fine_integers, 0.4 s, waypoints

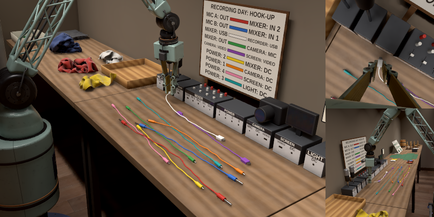R 728 132 73, 8 6 -99, 57 -82 0, 19. Base. Camera 106 -1404 686, 33 86 -40, 94 -35 1
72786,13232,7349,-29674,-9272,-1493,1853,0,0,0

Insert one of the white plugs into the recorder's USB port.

73051,14650,6344,-30841,-4718,-1596,927,4,19,-2
